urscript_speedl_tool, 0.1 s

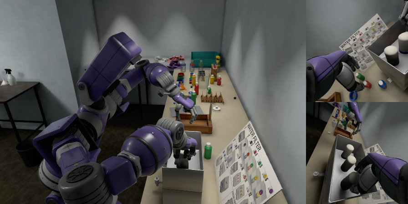R 89 553 638, 0 100 0, 63 0 77, 45, tips 15 17 124, 24 77 125, 6 77 125, -10 41 63. L 136 544 925, 0 100 1, -94 0 33, 45, tips 15 -16 124, 24 -77 125, 6 -77 126, -10 -40 66. Base. Camera 818, -2 43 90, 100 4 0

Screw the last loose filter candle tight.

speedl(in_tool([-0.003, -0.009, 0.008, 0.06, 0.00, -1.94]), a=5) # right
rq_move(135) # right
set_thumb([0.000, 0.000, 0.000]) # right
set_index([0.000, 0.000, 0.000]) # right
set_middle([0.000, 0.000, 0.000]) # right
set_ring([0.000, 0.000, 0.000]) # right
speedl(in_tool([0.000, 0.000, 0.000, 0.00, 0.00, 0.00]), a=5) # left
rq_move(135) # left
set_thumb([0.000, 0.000, 0.000]) # left
set_index([0.000, 0.000, 0.000]) # left
set_middle([0.000, 0.000, 0.000]) # left
set_ring([0.000, 0.000, 0.000]) # left
set_base([0.000, 0.000, 0.00])
